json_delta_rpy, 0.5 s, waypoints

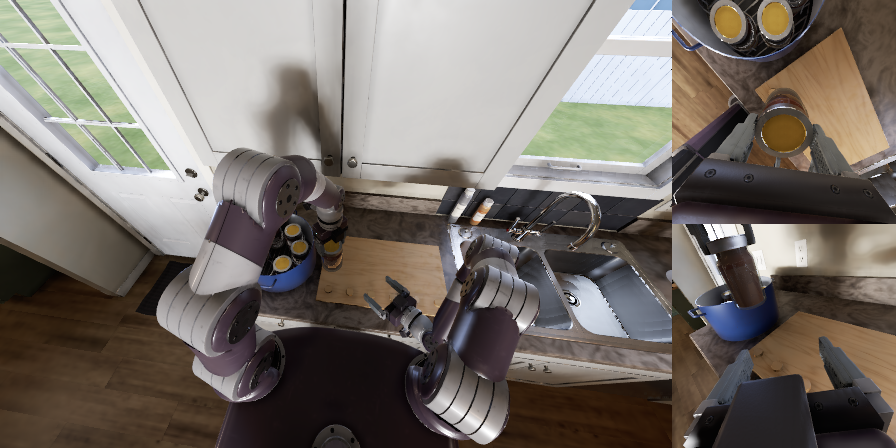R 338 -98 164, 68 68 -26, 71 -71 0, 94. L 413 74 292, 1 0 -100, 71 -71 0, 71. Base. Camera 18 8 906, 62 8 -78, 12 -99 0

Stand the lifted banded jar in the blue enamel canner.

{"right": {"position": {"x": -1.1, "y": -0.8, "z": 1.8}, "rotation": {"roll": 0.1, "pitch": 0.0, "yaw": 0.2}}, "left": {"position": {"x": -0.9, "y": 120.5, "z": 14.5}, "rotation": {"roll": 0.1, "pitch": 0.1, "yaw": 45.0}, "grip": 0.54}}
